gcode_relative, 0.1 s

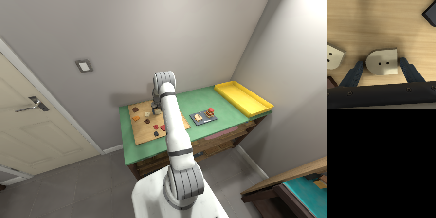R 672 -138 822, 0 0 -100, 7 -100 0, 76. Base. Head -25 45. Camera -2 116 1578, 64 -30 -71, -42 -91 0

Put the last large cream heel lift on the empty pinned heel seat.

G91 G1 X0.0 Y0.0 Z0.0 A0.0 B0.0 C0.0 S59.1
